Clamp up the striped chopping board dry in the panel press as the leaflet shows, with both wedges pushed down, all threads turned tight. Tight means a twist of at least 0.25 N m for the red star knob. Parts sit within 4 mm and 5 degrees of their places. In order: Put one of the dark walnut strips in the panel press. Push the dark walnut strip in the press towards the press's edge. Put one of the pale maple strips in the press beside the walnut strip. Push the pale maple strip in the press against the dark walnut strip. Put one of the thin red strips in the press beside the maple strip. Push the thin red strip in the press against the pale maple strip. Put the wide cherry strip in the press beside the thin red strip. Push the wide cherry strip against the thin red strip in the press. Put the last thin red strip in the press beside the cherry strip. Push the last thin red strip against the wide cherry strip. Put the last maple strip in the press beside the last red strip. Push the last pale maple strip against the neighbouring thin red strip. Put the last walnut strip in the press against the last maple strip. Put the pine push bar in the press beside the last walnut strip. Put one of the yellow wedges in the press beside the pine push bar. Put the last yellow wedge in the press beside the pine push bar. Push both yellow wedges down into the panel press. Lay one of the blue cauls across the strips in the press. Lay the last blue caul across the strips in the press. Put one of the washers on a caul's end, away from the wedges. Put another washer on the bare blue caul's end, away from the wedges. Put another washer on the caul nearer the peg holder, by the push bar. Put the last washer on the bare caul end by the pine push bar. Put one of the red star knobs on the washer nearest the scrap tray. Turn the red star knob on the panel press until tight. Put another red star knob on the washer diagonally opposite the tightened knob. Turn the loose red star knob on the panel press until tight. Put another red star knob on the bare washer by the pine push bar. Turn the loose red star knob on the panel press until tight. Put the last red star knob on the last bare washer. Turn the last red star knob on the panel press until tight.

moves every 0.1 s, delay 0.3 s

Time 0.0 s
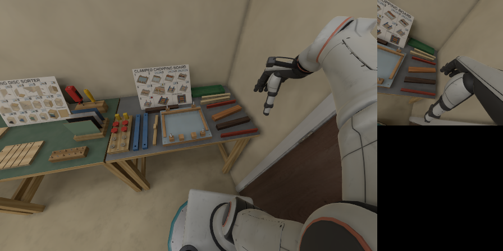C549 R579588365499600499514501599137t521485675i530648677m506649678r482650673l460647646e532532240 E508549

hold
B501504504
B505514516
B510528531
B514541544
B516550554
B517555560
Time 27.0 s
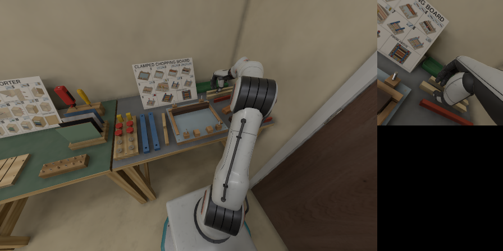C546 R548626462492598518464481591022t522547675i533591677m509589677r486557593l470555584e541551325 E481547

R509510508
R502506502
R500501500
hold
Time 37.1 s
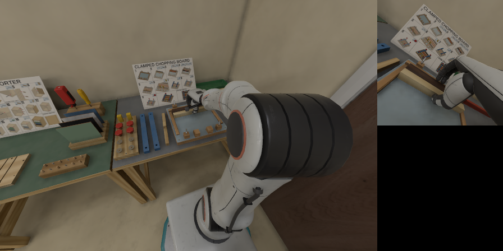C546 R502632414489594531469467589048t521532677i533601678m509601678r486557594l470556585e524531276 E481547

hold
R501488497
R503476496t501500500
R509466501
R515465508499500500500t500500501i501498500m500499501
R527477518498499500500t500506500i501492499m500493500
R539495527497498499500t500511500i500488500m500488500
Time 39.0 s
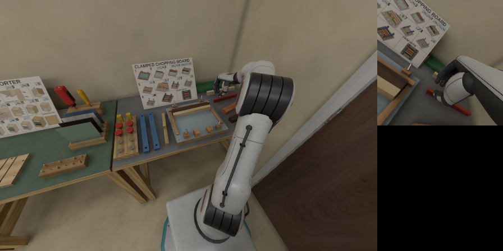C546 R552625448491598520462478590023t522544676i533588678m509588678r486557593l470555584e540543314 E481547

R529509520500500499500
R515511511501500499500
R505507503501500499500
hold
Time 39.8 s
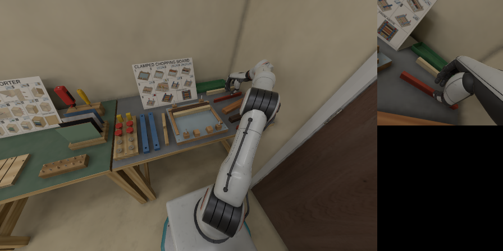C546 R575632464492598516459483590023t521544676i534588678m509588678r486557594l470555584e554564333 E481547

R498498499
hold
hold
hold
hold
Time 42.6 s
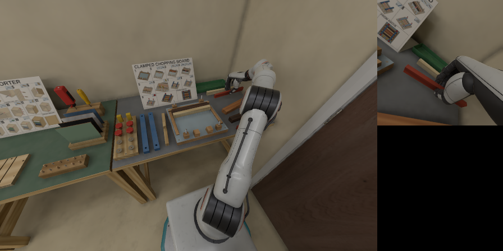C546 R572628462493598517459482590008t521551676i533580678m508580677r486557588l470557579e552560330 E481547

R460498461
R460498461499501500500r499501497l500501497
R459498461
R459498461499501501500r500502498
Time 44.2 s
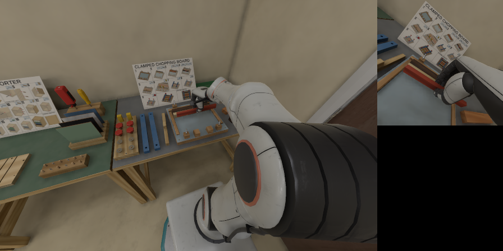C546 R509624401495598518468481593008t521551676i532579678m510580677r486560580l469559573e524531263 E481547

hold
hold
hold
hold
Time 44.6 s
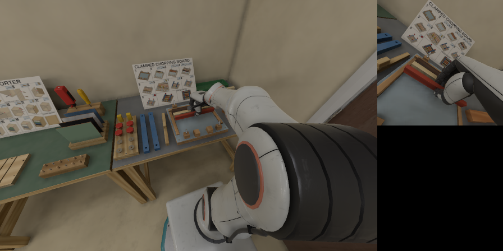C546 R506629398494598517467482593008t521551676i532579678m510580677r486560580l469559573e524531264 E481547

R501500500
hold
R501500500
hold
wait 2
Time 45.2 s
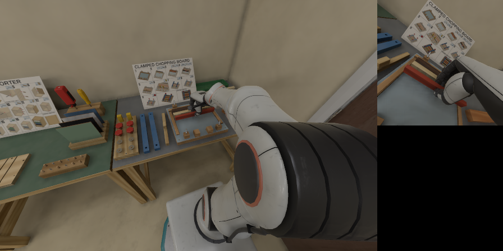C546 R507629399494598517467482593008t521551676i532579678m510580677r486560580l469559573e524531264 E481547

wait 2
R499502500498501499500
R499504500496501499500
R500508501496501499500
R500510501i498482493r500501499
R500512500499500499500
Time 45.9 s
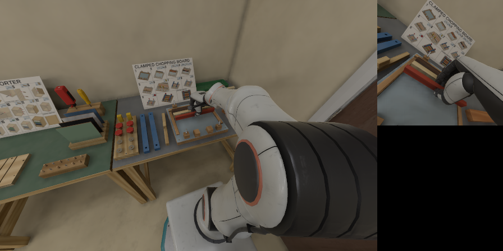C546 R507630399494599516468483593008t521551676i532579678m510580677r486560580l469559573e524531264 E481547

R500510499t504529489i498486495m498487494
R500505499t501510497i498496498m499495498
R501501499501500501500t499500500i499501500m500501500r500499500
R501501499502500501500t500499500i499501500
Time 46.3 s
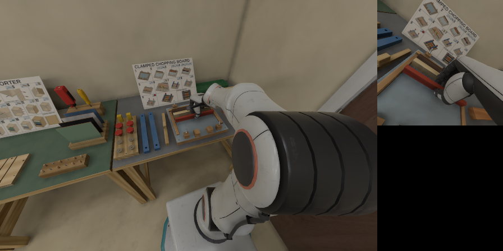C546 R507634399496599512468487594008t521551676i534579678m510580677r486561580l469559572e524531268 E481547

Rt500498500i499502500m500501500
R500501499501500500500t500498500i499502500m500502500
R500500499501500501500t500498500i499503500
R500498500t500493500i500508500m500510500r500499505l501498504
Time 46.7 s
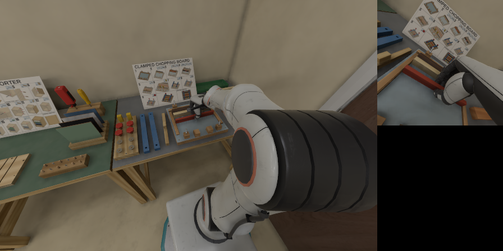C546 R507635399495599513468486594012t521549676i534581678m510582678r486560580l469559572e524531268 E481547

R501496500t500494500i501508500m499511500l500498504
R501494500t500496500m499512500r500498510l501498508
R500493500501500500500m498508500l501498506
R500495499503500501500t501494501i500507500m499506501r500499506l500500504
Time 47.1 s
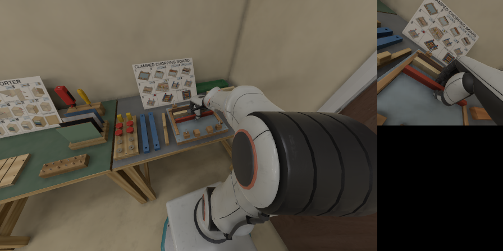C546 R507635398494599515468484594018t521546676i532585678m510584677r486559581l469559573e524531268 E481547

R500497498504500501500t501489501i500512500m500508501r500500503l500500502
R501498498505500501500t500484501i500516500m501512501r500500503l500500503
R501498499505500502500t500484500i500515500m500513500
R501499499505500502500m500509500
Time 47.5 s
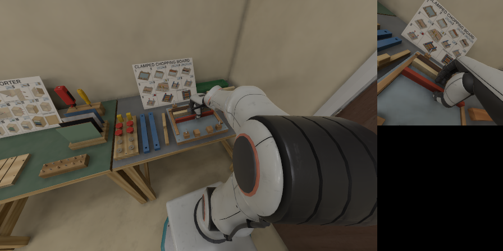C546 R507633399494598517468482593033t521541676i533592678m508597677r486557591l470556581e524531266 E481547

R501499499504500501500i500506500
R501499499504499501500
R501499499503499501500
R501500499503500501500
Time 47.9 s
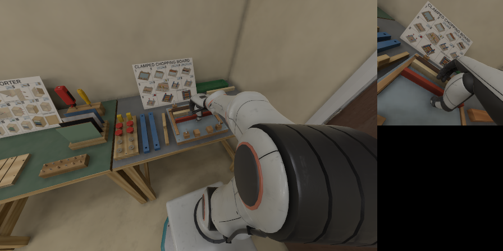C546 R507632399492597524469475592067t521522677i533609678m509611678r486557593l469556584e524531263 E481547

R501499499503500501500
R501500499502500501500
hold
R500502500
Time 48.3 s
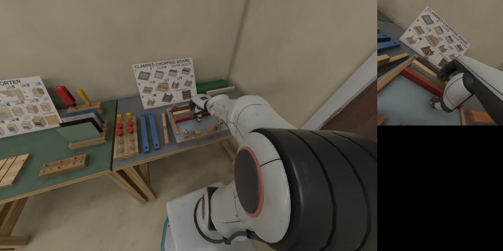C546 R507632399490595529469469590070t521521677i533612678m509612678r486557593l469556584e524532261 E481547

R499502501501500500500
R498501505
R497500510
R496500513
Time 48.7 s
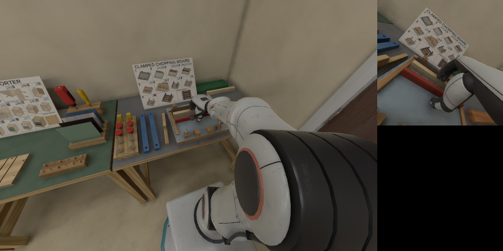C546 R507632399489595531469468589071t521521677i533612678m509612678r486557593l469556584e524532261 E481547

R495500513
R495499513
R495499513
R496499514
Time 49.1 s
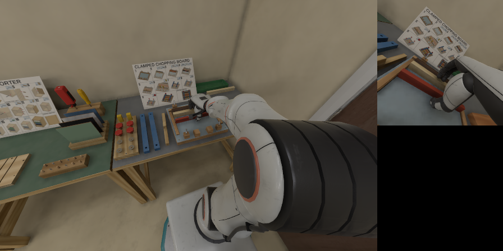C546 R506633402489594531469467589071t521521677i533612678m509612678r486557593l469556584e524531265 E481547

R496499513
R496499512t500501500
R497499511
R498499507
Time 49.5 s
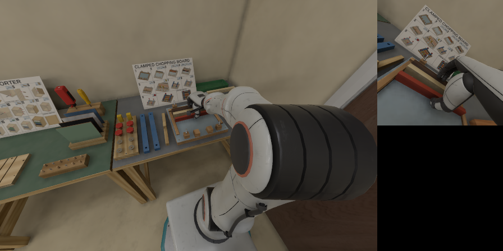C546 R504633408490595531469468589071t521520677i533612678m509612678r486557593l469556584e524531271 E481547

hold
hold
hold
hold
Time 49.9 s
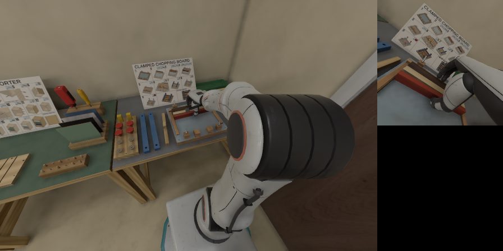C546 R502633413490595531469468589071t521521677i533613678m509612678r486557593l469556584e524531276 E481547

hold
R502489498
R506480497t500503500i500497500m500497500
R521480503499498500500t500505500i500495500m500495500
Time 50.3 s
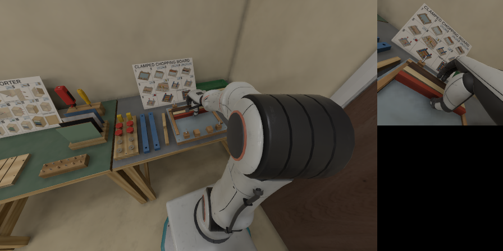C546 R502633413490595531469467589071t521521677i533613678m509612678r486557593l469556584e524531276 E481547

R537489510497496499500t500505500m500495500
R548497515496495498500t500505500i500495500m500495500
R551500517496495498500t500504500i500495500m500496500
R551501517496495498500i500498500
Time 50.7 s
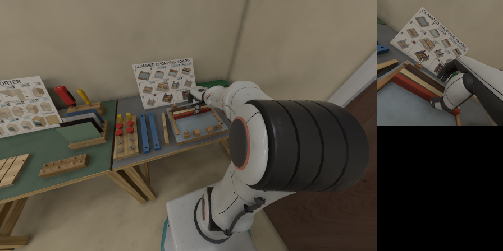C546 R506626413489594531468467589066t521523677i533610678m509609678r486557593l469556584e525531273 E481547

R551501517496496498500t501515497i500493499m500492498r499500497l501500498
R551500516496496498500t500503500i500498500m500498500r499500500l501499500
R551500516496495497500t500498500i500499500m500501500r500500501
R550500516496495497500t499493501i500502500
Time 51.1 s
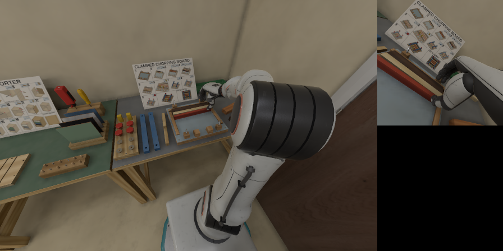C546 R527626419489596524460473588055t522528677i533604678m509604678r486557593l469556584e528532285 E481547

R551500517497495497500l500500501
R550500516497496498500i500501500
R549500516496496498500
R550500516496495497500
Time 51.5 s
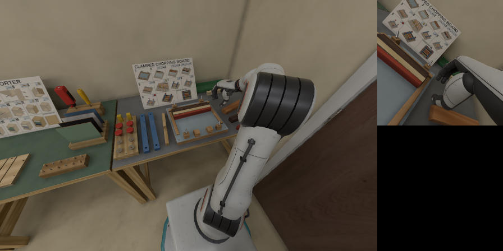C546 R546626426491598518453479586049t522532676i533602678m509602678r486557593l470555584e537536300 E481547

R549501516497495497500
R542504513498496498500
R531508510498498498500
R517512506499499499500
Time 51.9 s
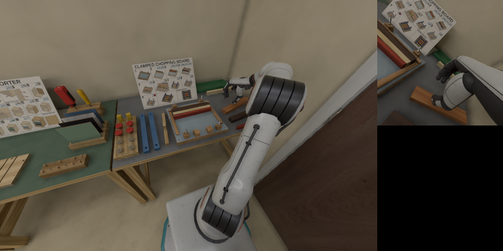C546 R570627434493599511445487583052t521530676i533603678m509603678r486557594l470555585e548546314 E481547

R505514502
R500509499
hold
hold
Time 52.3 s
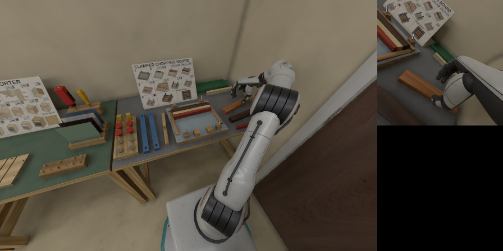C546 R584631438494600507441491580052t521530676i533603678m509603678r486557594l470555585e557556324 E481547

hold
R499499499
R498498499
hold
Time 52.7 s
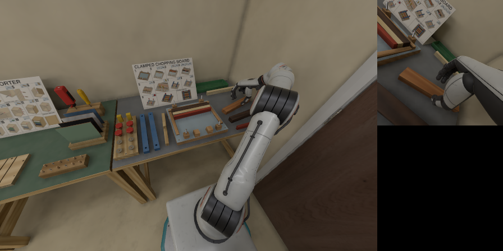C546 R585633438494600507441491580052t521530676i533603678m509603678r486557594l470555585e558556324 E481547

hold
R499499498
hold
hold
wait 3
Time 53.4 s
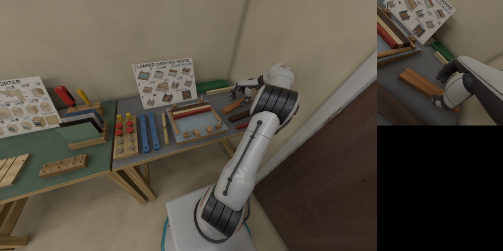C546 R584633438494600507441491580052t521530676i533603678m509603678r486557594l470555585e557556323 E481547

R500508499
R500518500
R499521500
R499515499t500502500i500498500m500497500
R499508498t500508500i500492500m500492500
R500504498t500503500i500499500m500499500
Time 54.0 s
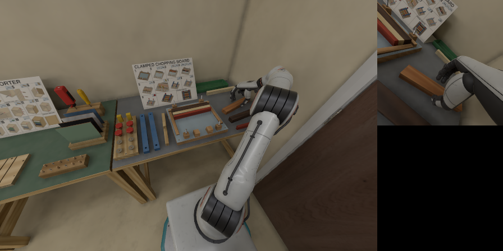C546 R584638438494600507441491580052t521530676i533603678m509603678r486557594l470555585e558557324 E481547

R499501499t501515497i499493499m500494498r500500497l500501498
Rt500503500i500498500m500498500r499500500l501500500
Rt501517496i499490498m500490497r500500497l501500498
Rt503531491i499484496m499484495r500500496l501501496
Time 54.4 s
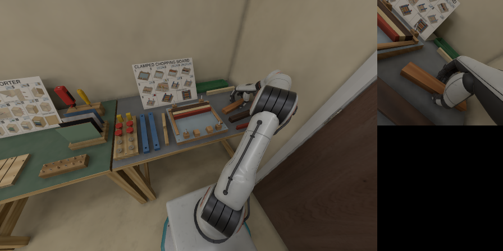C546 R584642438494600507441491580043t521534676i533598678m509598678r486557594l470555585e558558325 E481547

R500497499t504538487i498481495m499481493l501501496
R500487499r500500496l501501496
R498474498t504538487i498480495m499481493r500500496l500501497
R490463493500501499500r500501496l500501497
R481461487500502499500r500501496l500501497
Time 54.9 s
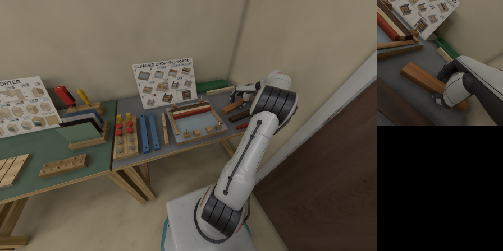C546 R584642438494600507441491580038t522537676i533597678m509597677r486557589l470557580e558558325 E481547

R468473480500503500500r500501496l500501497
R458488474500504500500
R453497471500505501500t504537488i498482495m500482494r499501497l500501497
R453497471500505501500
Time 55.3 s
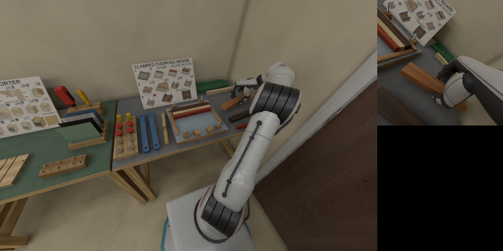C546 R580630436495600508443491581038t522537676i534596678m508596677r486558585l470558577e554552320 E481547

R453497471500505500500
R452497471500505500500t503535488i498483495m499483494r500502499
R452497470499505501500t503534489m499484494
R453498470499505501500t503533489i498484495r500502499
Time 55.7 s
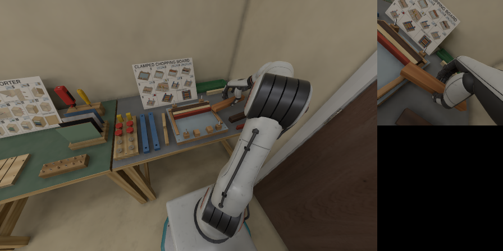C546 R562627424495600509449490585038t522537676i534596678m509596678r486559581l469559573e541539304 E481547

R454498471500504501500
R453497471500504501500
R453498471499505500500
R453498471499505500500t503535489i498483496
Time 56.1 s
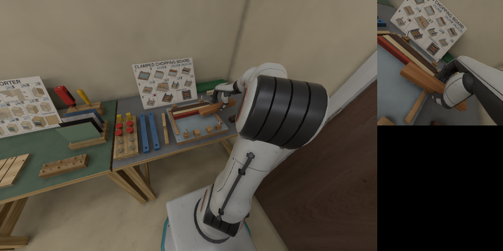C546 R542627412496600509456490589038t522537676i534596678m509596678r486560580l469559573e530532287 E481547

R455498472500504501500
R460498475500503501500
R472504483500502501500
R486508492499501501500t503533489i498484495
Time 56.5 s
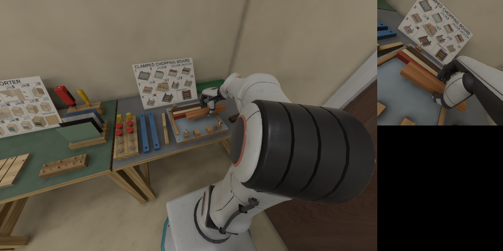C546 R522627399497600509464490593038t522537676i534596678m509596678r486561580l469559572e524531269 E481547

R496507497
Rt503532490m499485494
R500499500500500501500
R500499500t504534489m499484494
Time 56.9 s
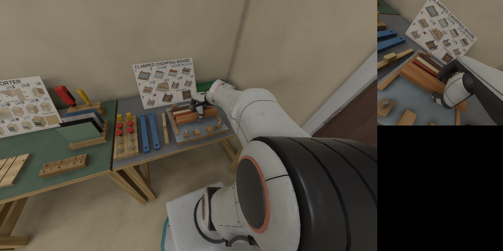C546 R510628392497599510467490594038t522537676i534596678m509596678r486561580l469559572e524532260 E481547

hold
hold
hold
hold
